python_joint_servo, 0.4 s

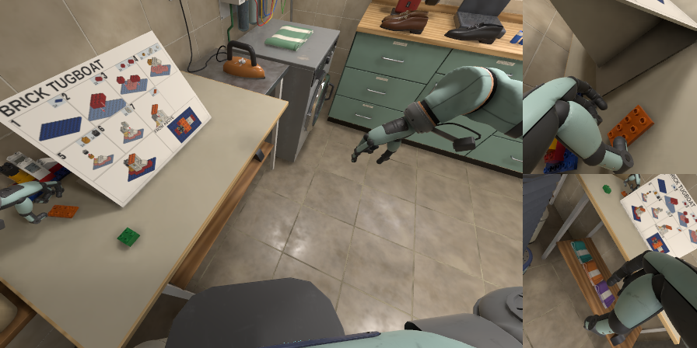R joints 40 91 -34 112 -79 75 104, 398 -301 1024, 0 0 -100, 17 98 0, 32, tips 12 9 104, 13 69 105, 5 37 62. L joints -7 109 -21 107 106 -19 4, 399 485 930, 0 0 -100, -98 18 0, 27, tips 13 -12 91, 13 -66 91, 5 -36 62. Torso joints 274. Base. Camera 117 -8 1392, 58 -7 -81, -11 -99 1
right.servo_j([0.699, 1.582, -0.592, 1.951, -1.375, 1.316, 1.816])
right.gripper.move(0.032)
right.move_thumb(0.012, 0.009, 0.104)
right.move_index(0.013, 0.069, 0.105)
right.move_middle(0.005, 0.037, 0.062)
left.servo_j([-0.119, 1.894, -0.362, 1.875, 1.847, -0.337, 0.073])
left.gripper.move(0.027)
left.move_thumb(0.013, -0.012, 0.091)
left.move_index(0.013, -0.066, 0.091)
left.move_middle(0.005, -0.036, 0.062)
torso.move(0.274)
base.move(0.000, 0.000, 0.000)

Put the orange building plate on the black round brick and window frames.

right.gripper.move(0.031)
right.move_thumb(0.012, 0.008, 0.104)
left.servo_j([-0.070, 1.764, -0.389, 1.845, 1.676, -0.398, 0.169])
left.move_index(0.013, -0.067, 0.091)
